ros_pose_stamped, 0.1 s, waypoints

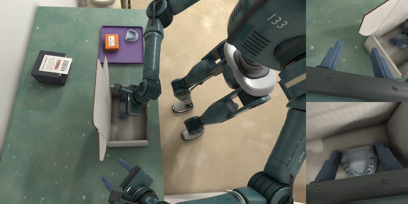R 542 46 19, 48 -12 -87, -24 -97 0, 69. L 610 284 160, 44 -63 -65, -82 -58 1, 54. Base. Camera 544 308 744, -17 -33 -93, -96 28 8
right_pose: {position: {x: 0.5417, y: 0.0457, z: 0.0194}, orientation: {x: 0.959, y: -0.116, z: 0.256, w: 0.031}}
right_gripper: {position: 0.0687}
left_pose: {position: {x: 0.6096, y: 0.2839, z: 0.1599}, orientation: {x: 0.806, y: -0.416, z: 0.372, w: 0.197}}
left_gripper: {position: 0.0544}
base: {forward: 0.0000, left: 0.0000, turn_left: 0.000}

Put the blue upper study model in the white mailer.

right_pose: {position: {x: 0.5414, y: 0.0458, z: 0.0183}, orientation: {x: 0.960, y: -0.117, z: 0.254, w: 0.029}}
right_gripper: {position: 0.0777}
left_pose: {position: {x: 0.6102, y: 0.2838, z: 0.1593}, orientation: {x: 0.806, y: -0.416, z: 0.372, w: 0.197}}
base: {forward: -0.0002, left: 0.0000, turn_left: 0.000}
